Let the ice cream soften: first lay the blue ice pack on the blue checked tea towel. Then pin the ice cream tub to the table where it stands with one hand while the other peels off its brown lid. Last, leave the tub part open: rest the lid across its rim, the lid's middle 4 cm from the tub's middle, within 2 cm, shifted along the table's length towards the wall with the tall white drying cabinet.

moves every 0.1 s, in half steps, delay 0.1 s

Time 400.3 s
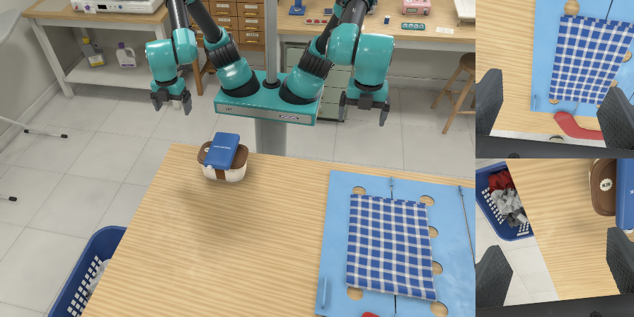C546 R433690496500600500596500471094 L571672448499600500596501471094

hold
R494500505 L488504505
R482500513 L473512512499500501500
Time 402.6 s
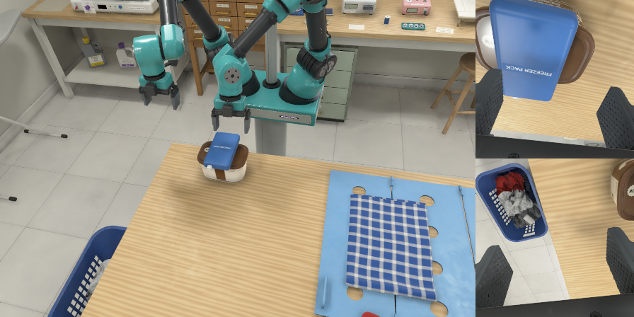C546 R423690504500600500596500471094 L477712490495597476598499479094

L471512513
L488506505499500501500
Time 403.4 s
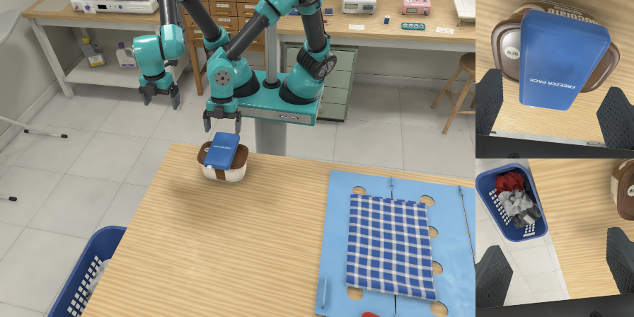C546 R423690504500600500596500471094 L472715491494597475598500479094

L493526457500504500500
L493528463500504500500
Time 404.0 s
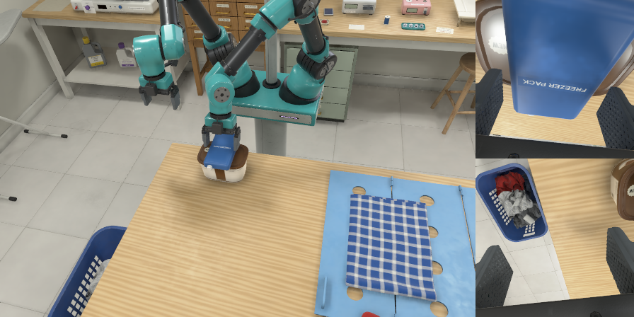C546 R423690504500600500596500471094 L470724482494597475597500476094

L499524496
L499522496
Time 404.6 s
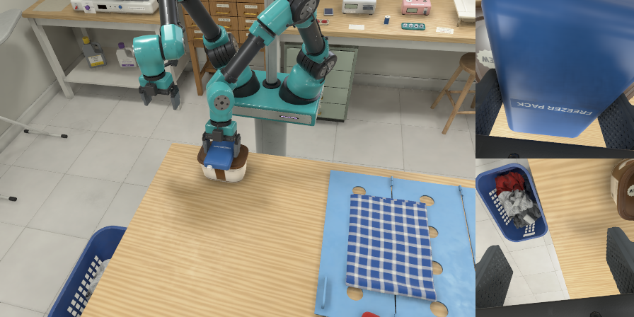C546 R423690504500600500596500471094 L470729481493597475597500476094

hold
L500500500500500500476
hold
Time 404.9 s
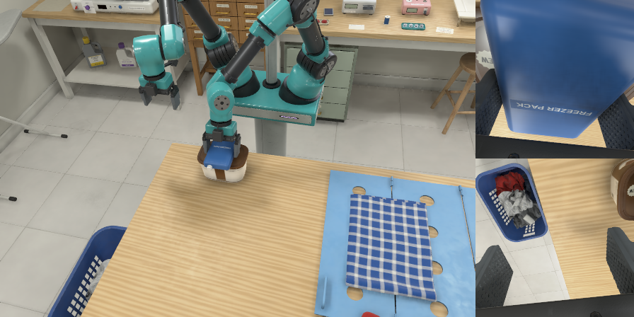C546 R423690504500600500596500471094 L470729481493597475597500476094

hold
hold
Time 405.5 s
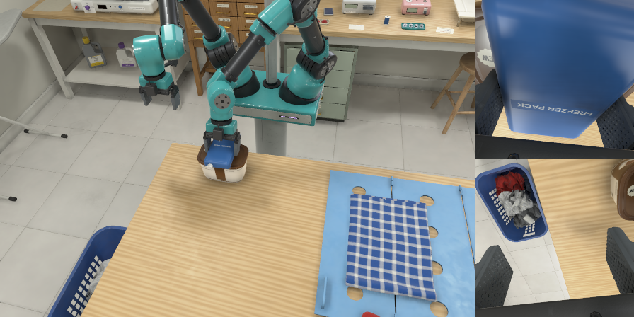C546 R423690504500600500596500471094 L471726482494597475597500476090

L552454479
L572468460
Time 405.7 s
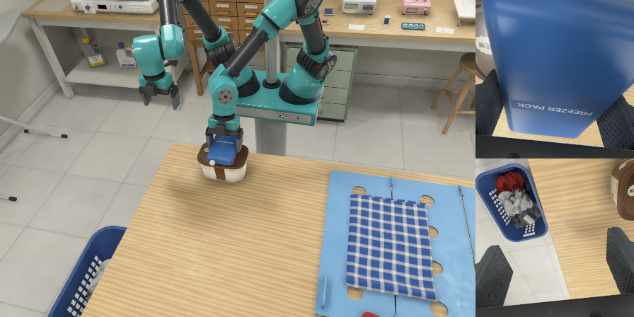C546 R423690504500600500596500471094 L476721480493597475597500476090

L583484448499500499500
L586496442
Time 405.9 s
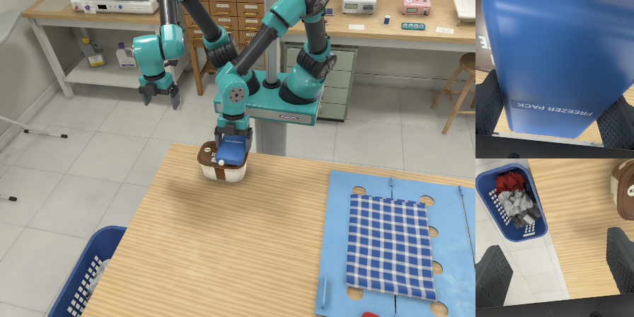C546 R423690504500600500596500471094 L483720476493597475597500476090

L587498441
L587500438
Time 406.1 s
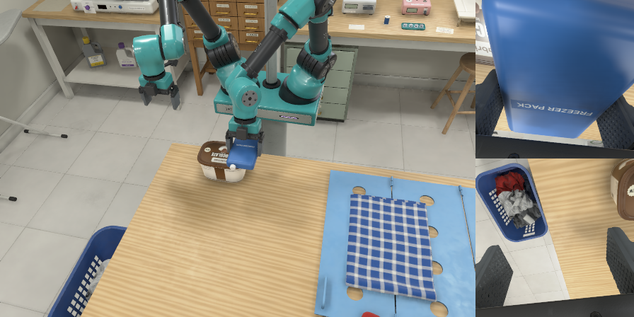C546 R423690504500600499596500471094 L493720469494597475597500475090

L586500440
L587504438
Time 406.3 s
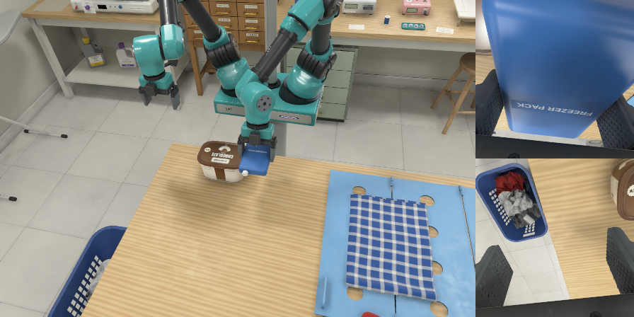C546 R423690504500600499596500471094 L505720461494597475597500475090

L584504441
L584504441
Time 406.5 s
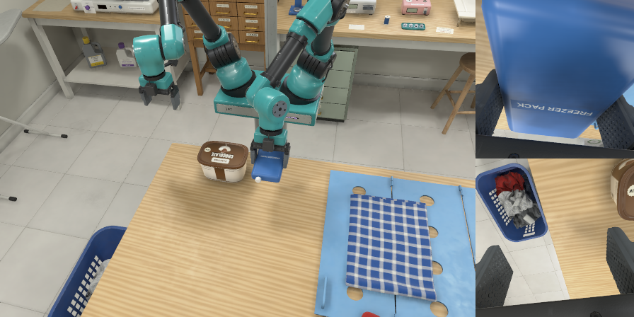C546 R423690504500600499596500471094 L514721454494597475597500475090

L586506440
L586508437
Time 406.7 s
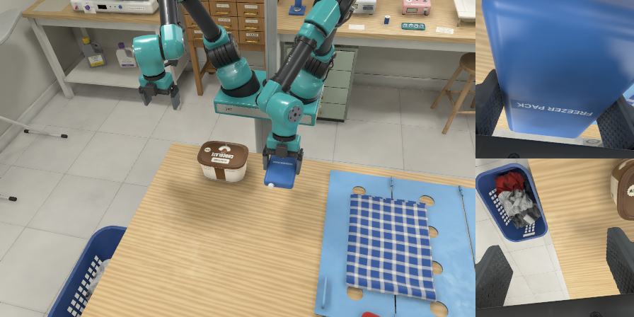C546 R423690504500600499596500471094 L524722448493597475597500475090

L583506440
L583504440
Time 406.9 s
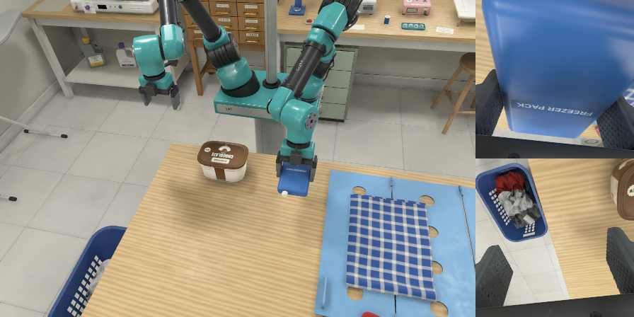C546 R423690504500600499596500471094 L533723441494597475597500475090

L586504440
L586506440
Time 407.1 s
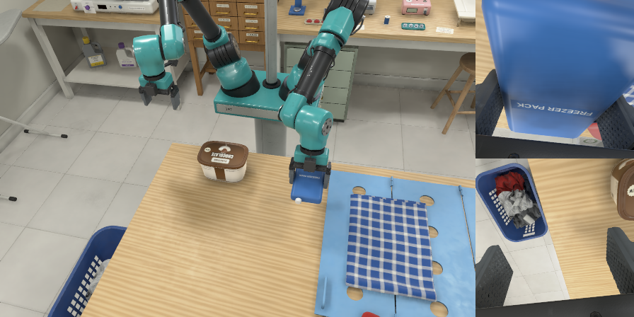C546 R423690504500600499596500471094 L540723436493597475597500475090

L584506441
L584506438
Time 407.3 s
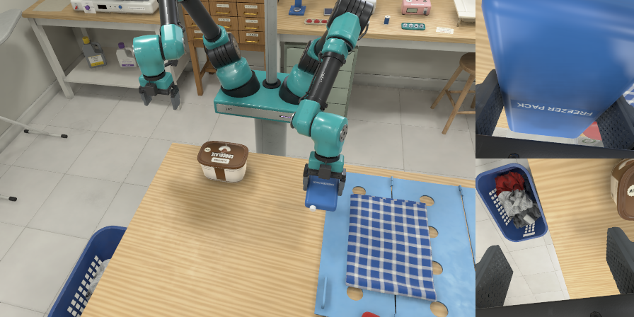C546 R423690504500600499596500471094 L549724429493597475597500475090

L584506438
L586508440500500497500
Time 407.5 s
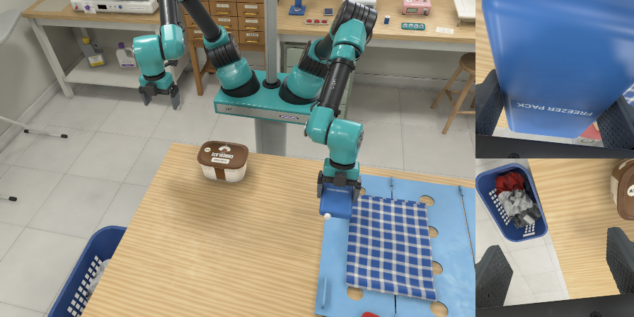C546 R423690504500600499596500471094 L559725423493597475597500475090

L584512441
L582522441
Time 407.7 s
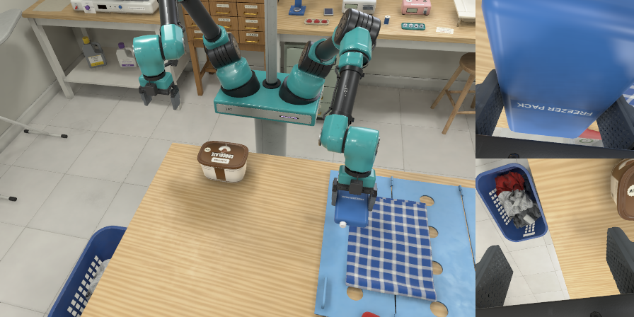C546 R423690504500600499596500471094 L568726416494597475597499475090

L577536445
L570554452
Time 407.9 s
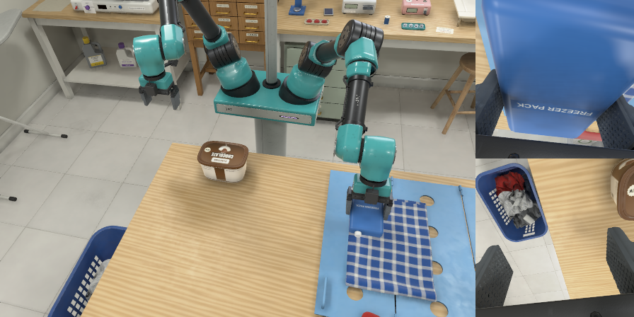C546 R423690504500600499596500471094 L577729410494597475597500475090

L562566459
L545562469
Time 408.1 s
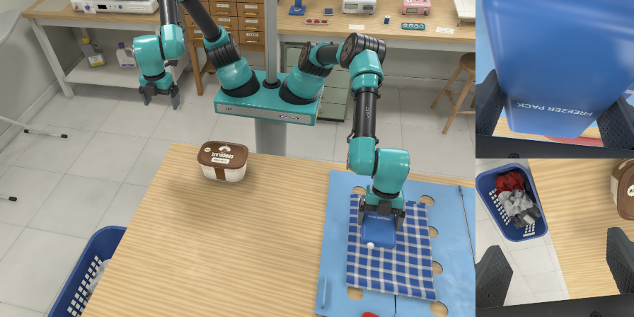C546 R423690504500600499596500471094 L585736405494597475597500475090

L531552477
L519538485
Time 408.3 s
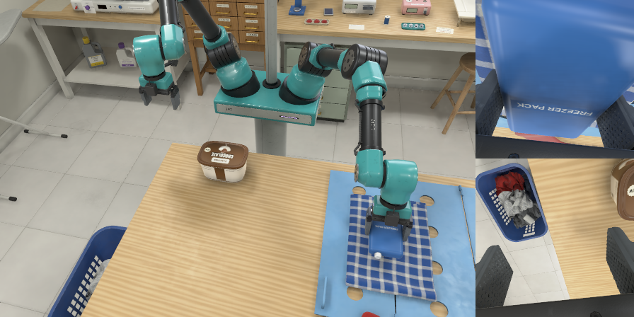C546 R423690504500600500596500471094 L589743402494597475597499475090

L513528491
L507512496
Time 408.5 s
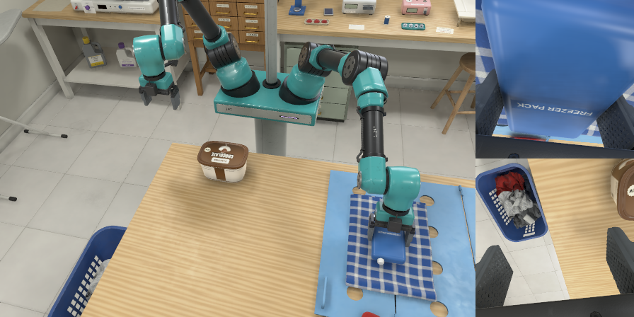C546 R423690504500600500596500471094 L591747400494597475597499475090

hold
hold
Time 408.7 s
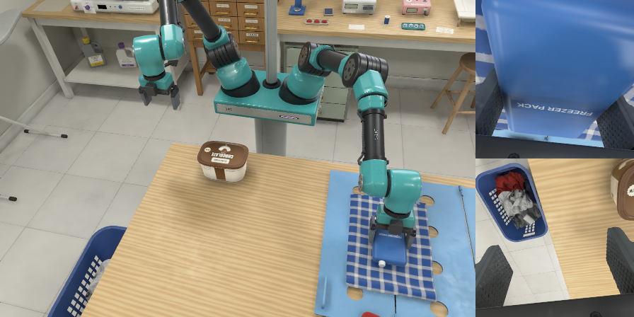C546 R423690504500600500596500471094 L592748400494597475597499475090

hold
L500498500
L500502500
L500508500
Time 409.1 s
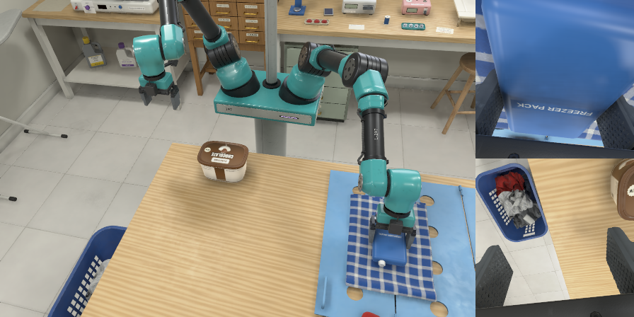C546 R423690504500600500596500471094 L592748400494597475597499475090

L500510500
L499510501
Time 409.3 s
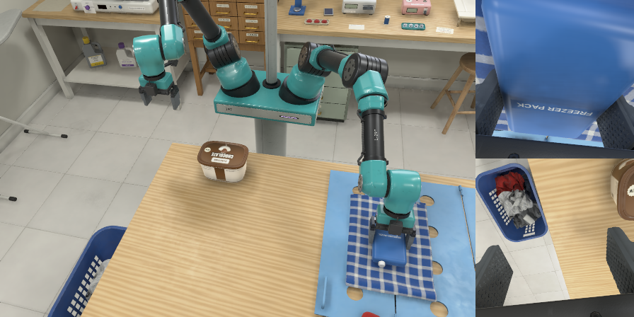C546 R423690504500600500596500471094 L592750400494597475597499475090

L499508501
L500498500
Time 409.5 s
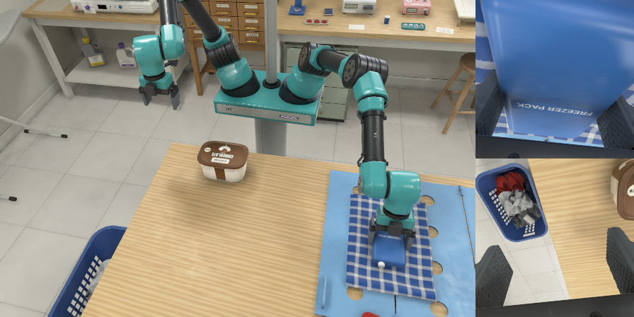C546 R423690504500600500596500471094 L592750400494597475597499475090

hold
hold
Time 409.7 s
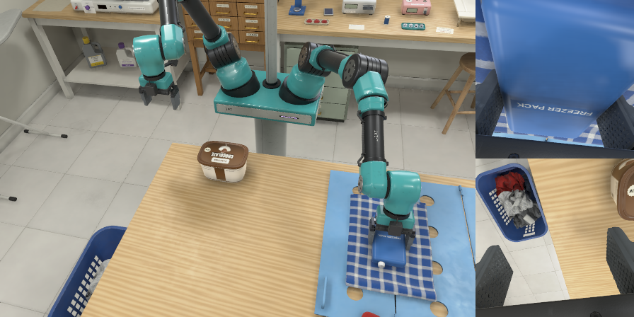C546 R423690504500600500596500471094 L592750400494597475597500475090

hold
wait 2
L500500500500500500510
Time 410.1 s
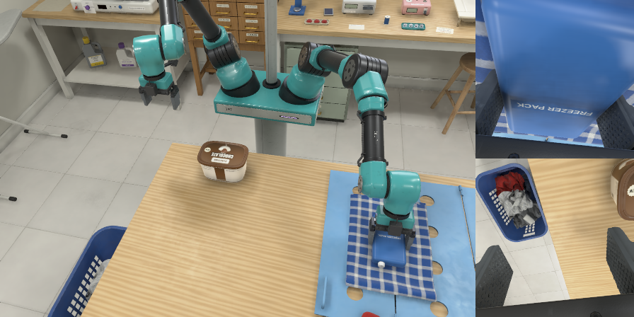C546 R423690504500600500596500471094 L592750400494597475597499475090

hold
hold
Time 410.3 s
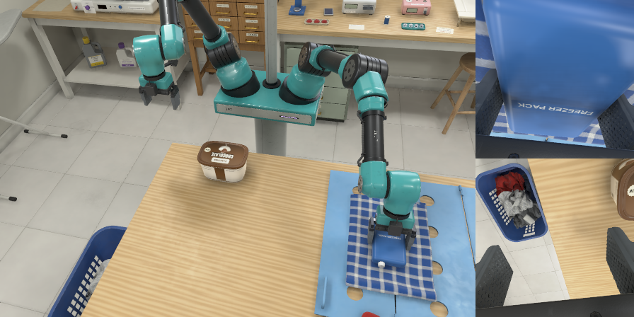C546 R423690504500600500596500471094 L592750400494597475597500475094

hold
L499496501
R506504500496496498500 L498480504
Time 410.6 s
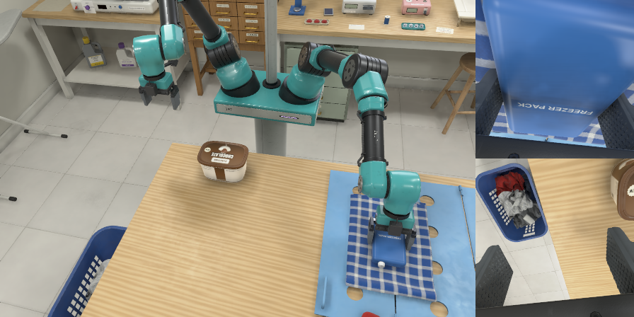C546 R423690504500600500596500471094 L592750400494597475597499475094

R511508500490492495500 L497460508500502500500
R513510499487490495500 L491440517501506501500
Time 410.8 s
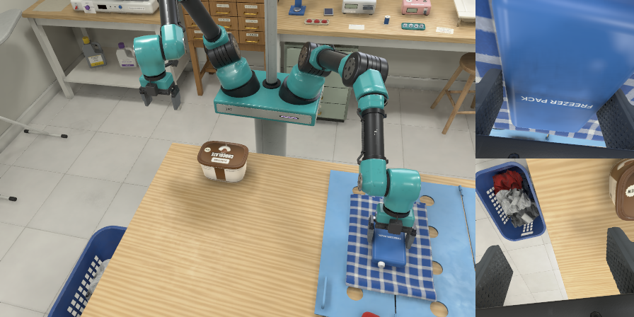C546 R424691504502600496596497474094 L591745401494597475597499475094

R513510499487488495500 L476436530504514504500
R520514501483484494500 L450442555505532509500
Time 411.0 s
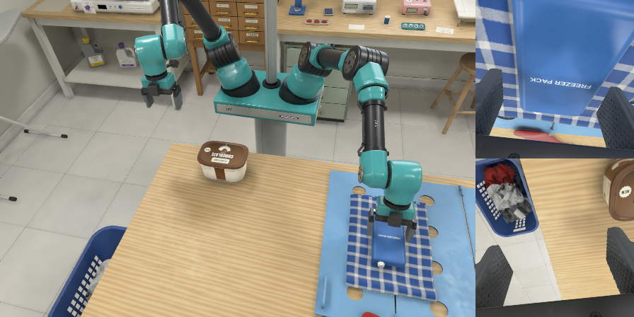C546 R425692504503600493597496477094 L590740403492597475596500472094

R524516500479482492500 L428456575507548513500
R525518501476482492500 L418474582505556514500
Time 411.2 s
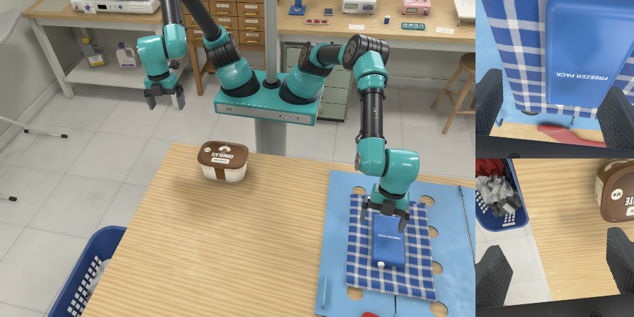C546 R427694504506599486598492484094 L583734410485597479591505458094

R527520500475480493460 L415492582504558519500
R528520501473480495460 L412500584501560521500
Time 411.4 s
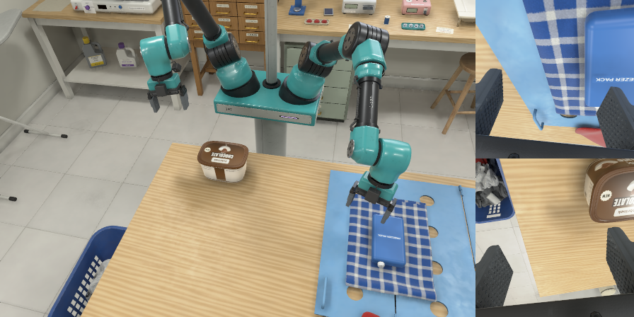C546 R430696504510597478599488492094 L574732418476596484579510440094

R530520500473482495460 L413506583498558521500
R530520500472482493460 L408508586496558523500
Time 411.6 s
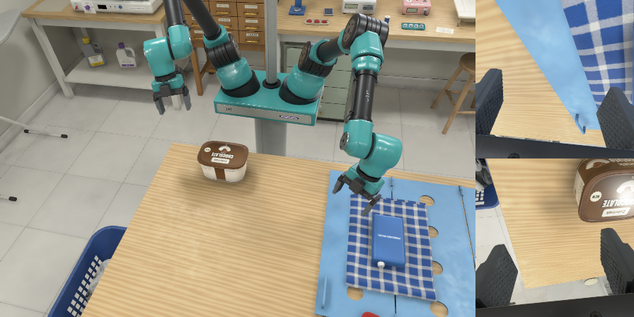C546 R434698504514594469599485500079 L565732427466593490563515424094

R530520500470480495460 L408512586493556525500
R531522501472482496460 L408512586492556527500
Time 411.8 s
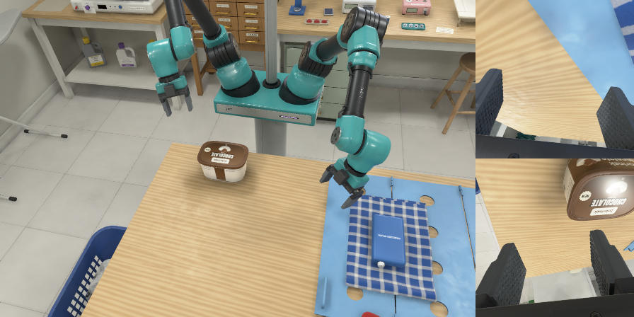C546 R438701504520589458598484512056 L552734439454589498540518410094

R531522501472484499464 L407512588489554526500
R528520501473486500500 L406510590486552529500
